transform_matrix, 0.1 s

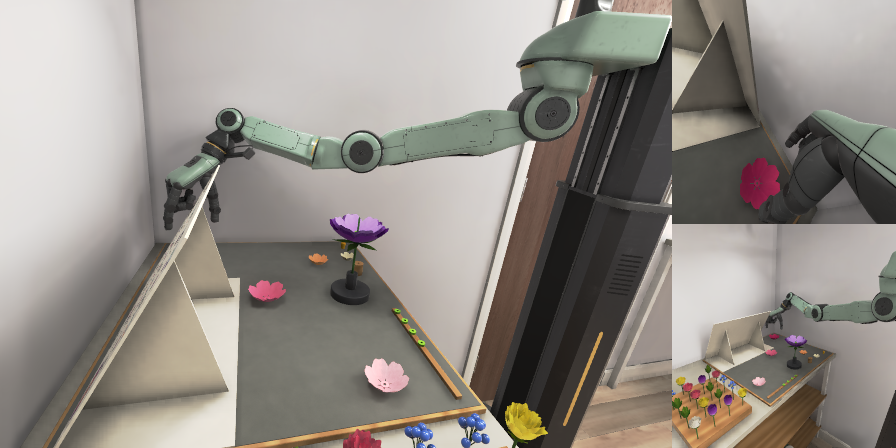R 869 101 117, 0 0 -100, 60 80 0, 65, tips 19 -1 149, 19 114 150, 8 52 89, -13 49 79. Base. Camera 437 836 391, 9 -95 -31, -99 -13 9
matrix: -0.799 0.601 -0.002 0.869 0.601 0.799 -0.001 0.101 0.001 -0.002 -1.000 0.117; gripper: 0.065; thumb: 0.019 -0.001 0.149; index: 0.019 0.114 0.150; middle: 0.008 0.052 0.089; ring: -0.013 0.049 0.079
base: 0.000 0.000 0.000

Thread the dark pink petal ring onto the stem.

matrix: -0.799 0.601 -0.002 0.869 0.601 0.799 -0.001 0.101 0.001 -0.002 -1.000 0.097; index: 0.020 0.114 0.150; middle: 0.007 0.052 0.089
